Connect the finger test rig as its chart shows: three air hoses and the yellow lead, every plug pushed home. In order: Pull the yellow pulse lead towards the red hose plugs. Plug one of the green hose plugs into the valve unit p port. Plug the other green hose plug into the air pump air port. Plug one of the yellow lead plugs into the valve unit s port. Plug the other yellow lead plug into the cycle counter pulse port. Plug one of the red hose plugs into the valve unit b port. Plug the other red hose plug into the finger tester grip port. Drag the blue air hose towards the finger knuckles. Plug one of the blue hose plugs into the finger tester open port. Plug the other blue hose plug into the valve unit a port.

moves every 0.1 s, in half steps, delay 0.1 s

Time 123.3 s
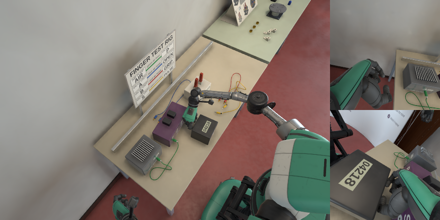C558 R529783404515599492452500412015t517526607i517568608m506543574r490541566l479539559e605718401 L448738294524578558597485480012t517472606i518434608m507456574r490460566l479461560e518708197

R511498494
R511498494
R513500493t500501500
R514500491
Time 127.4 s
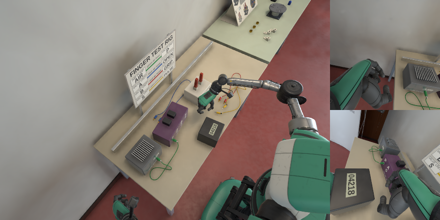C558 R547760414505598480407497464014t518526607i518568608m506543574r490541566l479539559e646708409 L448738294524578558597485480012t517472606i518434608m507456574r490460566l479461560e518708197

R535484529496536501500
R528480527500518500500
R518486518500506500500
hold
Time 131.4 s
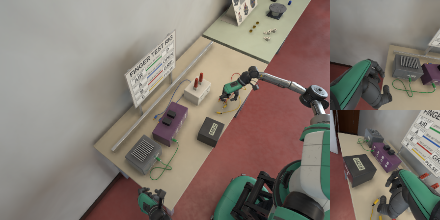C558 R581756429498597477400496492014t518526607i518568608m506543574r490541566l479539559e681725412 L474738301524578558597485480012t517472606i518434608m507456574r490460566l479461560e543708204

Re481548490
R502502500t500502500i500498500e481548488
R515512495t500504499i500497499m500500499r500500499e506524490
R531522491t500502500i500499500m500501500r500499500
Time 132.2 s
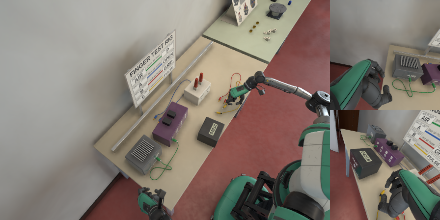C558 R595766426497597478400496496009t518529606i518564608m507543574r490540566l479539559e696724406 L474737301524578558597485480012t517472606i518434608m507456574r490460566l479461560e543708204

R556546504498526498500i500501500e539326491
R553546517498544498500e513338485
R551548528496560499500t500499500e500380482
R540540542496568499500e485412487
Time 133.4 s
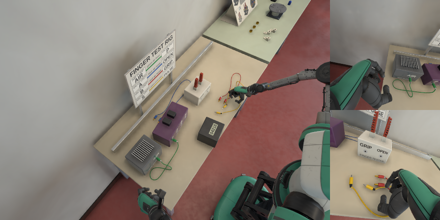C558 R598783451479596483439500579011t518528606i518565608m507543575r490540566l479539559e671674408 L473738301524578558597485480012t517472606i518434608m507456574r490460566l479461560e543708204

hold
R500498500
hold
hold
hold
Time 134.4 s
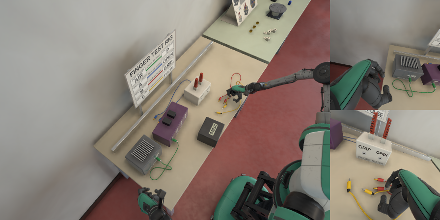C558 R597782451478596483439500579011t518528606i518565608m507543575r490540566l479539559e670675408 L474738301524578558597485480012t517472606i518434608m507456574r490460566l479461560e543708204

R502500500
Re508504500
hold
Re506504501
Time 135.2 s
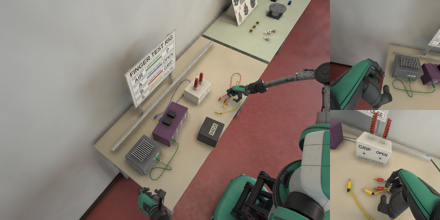C558 R597782451478596483439499579011t518528606i518565608m507543575r490540566l479539559e673677409 L474738301524578558597485480012t517472606i518434608m507456574r490460566l479461560e543708204

Re521516504
R500500500e534526505
Re549546508
Re565568506
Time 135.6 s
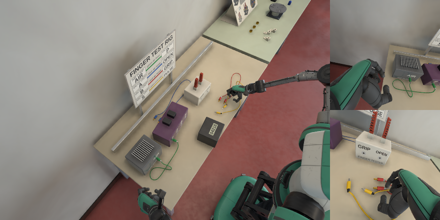C558 R597782452478596484439500580011t518528606i518565608m507543575r490540566l479539559e680682410 L474738301524578558597485480012t517472606i518434608m507456574r490460566l479461560e543708204

Re572580501
R502500500e561580497
Re536550496
hold
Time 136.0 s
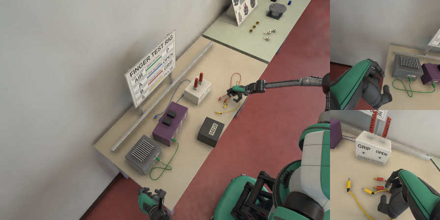C558 R597782451478596483439500579011t518528606i518565608m507543575r490540566l479539559e690695410 L474738301524578558597485480012t517472606i518434608m507456574r490460566l479461560e543708204

R500498500
hold
hold
hold
R507496505
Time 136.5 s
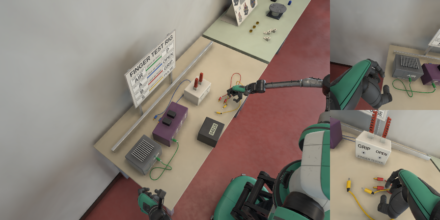C558 R597782452478596484439500579011t518528606i518565608m507543575r490540566l479539559e692697409 L474738301524578558597485480012t517472606i518434608m507456574r490460566l479461560e543708204

R517494513502502500500
R527492521504506499500
R531494522503508497500
R529496518502508500500
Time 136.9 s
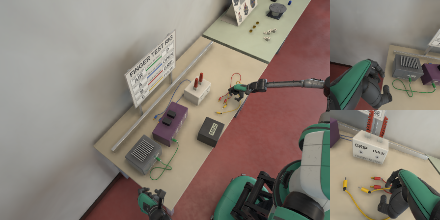C558 R601781455478597486441499581011t518528606i518565608m507543575r490540566l479539559e697702408 L474738301524578558597485480012t517472606i518434608m507456574r490460566l479461560e543708204

R521500510e530558485
R508506500e520562487
R494506491498498498500e506564490
R480508484496496499500
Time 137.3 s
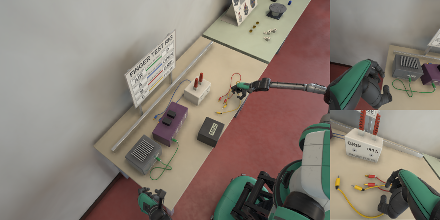C558 R604782456478597487443499582011t518528606i518565608m507543575r490540566l479539559e702715405 L474737301524578558597485480012t517472606i518434608m507456574r490460566l479461560e543708204

R467500481498494500500
R471504480498494500500
R476500485498494502500
R486500493
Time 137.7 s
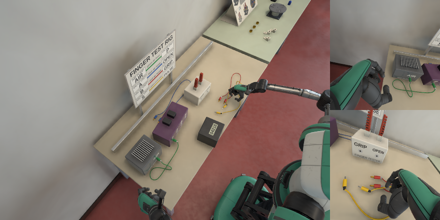C558 R598782452479596484440500580011t518528606i518565608m507543575r490540566l479539559e699725404 L474738301524578558597485480012t517472606i518434608m507456574r490460566l479461560e543708204

R495500497
hold
hold
R500498500
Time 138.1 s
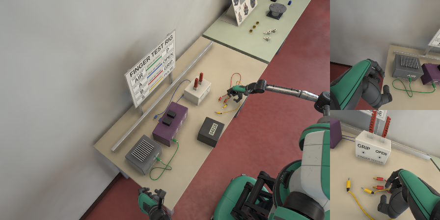C558 R597782451478596483439500579011t518528606i518565608m507543575r490540566l479539559e699726404 L474738301524578558597485480012t517472606i518434608m507456574r490460566l479461560e543708204

hold
hold
R500498500
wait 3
R488508492
R474520485500498500500
R462536478500496498500
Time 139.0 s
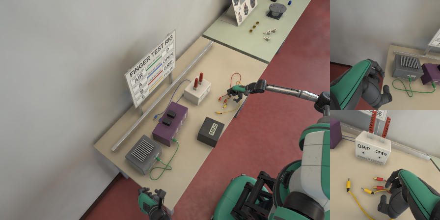C558 R595783450478596483439500579011t518528606i518565608m507543575r490540566l479539559e697729404 L474737301524578558597485480012t517472606i518434608m507456574r490460566l479461560e543708204

R458544478502494500500
R468544483502494500500
R484538491
R497522497
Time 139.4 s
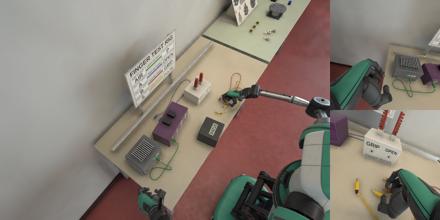C558 R588792447480596483436500577011t518528606i518565608m507543575r490540566l479539559e692739403 L474738301524578558597485480012t517472606i518434608m507456574r490460566l479461560e543708204

R502508500
hold
hold
R498500500500498500500
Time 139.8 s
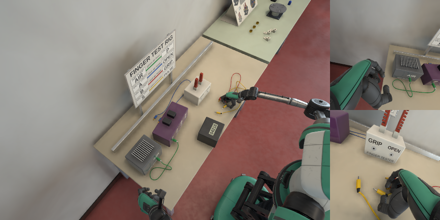C558 R588794446479596483436500577011t518528606i518565608m507543575r490540566l479539559e692739402 L474738301524578558597485480012t517472606i518434608m507456574r490460566l479461560e543708204

R498504500498486500500
R497508503498476500500
R499510504498482502500
R498510502
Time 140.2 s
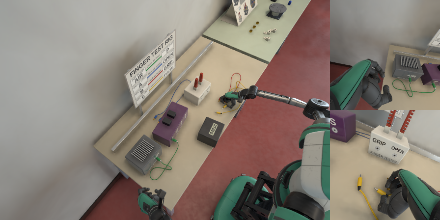C558 R588795447481596480428500570011t518528606i518565608m507543575r490540566l479539559e691739403 L474738301524578558597485480012t517472606i518434608m507456574r490460566l479461560e543708204

R500512500
R500510500
R500510500
R500512500
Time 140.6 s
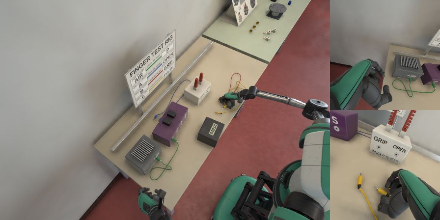C558 R587797447481596480427500569011t518528606i518565608m507543575r490540566l479539559e690741403 L474738301524578558597485480012t517472606i518434608m507456574r490460566l479461560e543708204

R500512500
R500500500
R502498498
Rr500500501
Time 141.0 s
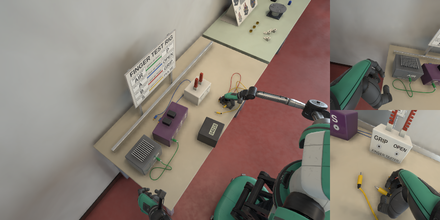C558 R587798447481596480427500569011t518528606i518565608m507543575r490540566l479539559e690741402 L474738300524578558597485480012t517472606i518434608m507456574r490460566l479461560e543708204

R500500500
hold
hold
Rt500501500i500499500
R502500500t500505500i500495500
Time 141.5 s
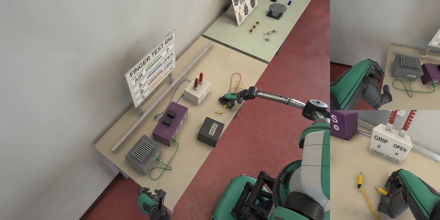C558 R587798447481596480427500569011t518528606i518565608m507543575r490540567l479539559e690741402 L474738301524578558597485480012t517472606i518434608m507456574r490460566l479461560e543708204

hold
Ri500495500
Rt500502500i501495500
Ri501495500
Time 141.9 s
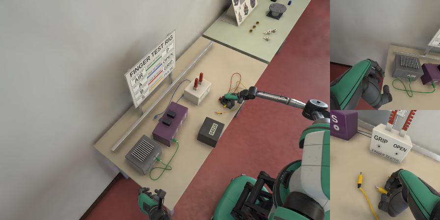C558 R588798447481596480427500569004t518533606i518560608m507543575r490540567l479539559e690741402 L474738301524578558597485480012t517472606i518434608m507456574r490460566l479461560e543708204

Rt500502500i501495500
Rt500500499i500497500
Rt500501499i500498499m500500499r500500499
R500502500t501505497i501496497m500500497r500500497l500500498
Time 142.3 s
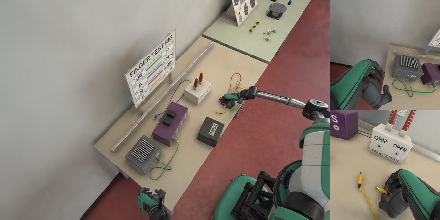C558 R588798447481596480427500569002t518533607i519556608m507543575r490540567l479539559e690741402 L474738301524578558597485480012t517472606i518434608m507456574r490460566l479461560e543708204

Rt501508496i501494495l501500497
Ri501494496m500500497r500500497
Rt501508496i501492496m500500497r500500497l501501498
R500502500t500506498i501494498m500500497r500500497l500500498
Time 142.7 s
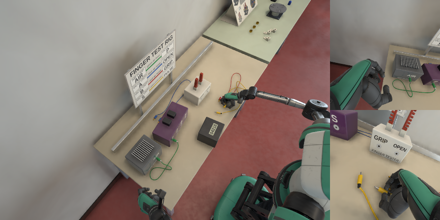C558 R588798447481596480428500569000t518534606i519556607m507544571r490540563l479539557e690741402 L474738301524578558597485480012t517472606i518434608m507456574r490460566l479461560e543708204

Rm500500497r500500497l500500498
Rm500500497r500500497l500500498
Ri501494496m500500497r500500497l500501498
Rt501507497i501493496m500500497l500501498
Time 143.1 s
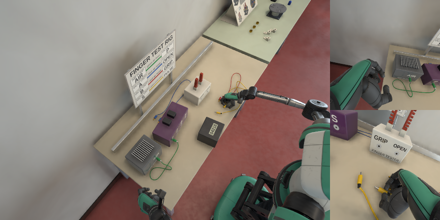C558 R588798447480596480427500569000t517534606i519556608m507544567r490540560l479540554e690741402 L474738301524578558597485480012t517472606i518434608m507456574r490460566l479461560e543708204

Rt501508496i502492495m500500497r500501498l500501498
Rl500501498
Rm500501498r499501498
Rt501505498i501494497r499501499l500501499
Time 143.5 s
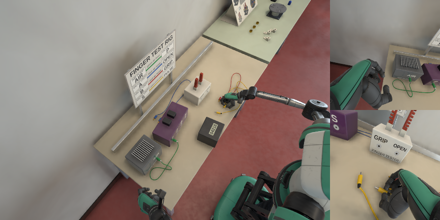C558 R588798447481596480428500569000t518535606i520556608m507544564r491541557l478541552e690741402 L474738301524578558597485480012t517472606i518434608m507456574r490460566l479461560e543708204

Rt501504499i500495498
Ri500496498m500501499r500502499
hold
R500500500t501505498i501495497
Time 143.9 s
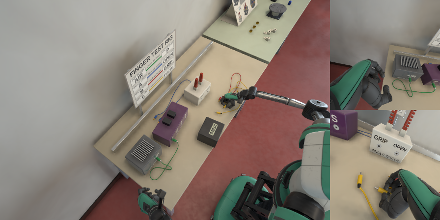C558 R588798447480596480428500569001t518534606i519556608m507545563r490542556l478542551e690741402 L474738301524578558597485480012t517472606i518434608m507456574r490460566l479461560e543708204

R500492498500504500500t501508496i501492495m500500501
R497480497498508498500t501510495i501490494
R487460488496518499500t501506497i501493496m500499500
R475444479492530500500t501505498i501494497m500500499
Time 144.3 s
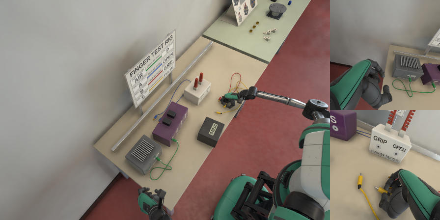C558 R587796446480596479430501572001t518535606i519556608m507545563r490543556l478542551e690740403 L474738301524578558597485480012t517472606i518434608m507456574r490460566l479461560e543708204

R457432464490540502500t501506497i501493496
R440424450486550503500t501508496i502492495
R427426438486556503500t501509495i502491494
R422430433485558505500t501511495i502490494
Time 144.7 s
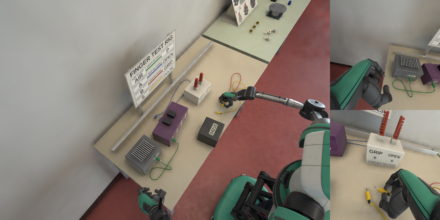C558 R577781438472594479455507589001t518535606i519556608m507545562r490543556l478542551e681745403 L474737301524578558597485480012t517472606i518434608m507456574r490460566l479461560e543708204

R419438430485558507500t502512494i502488492
R417444428487558507500t502513494
R412450427488558509500
R408456424488560511500
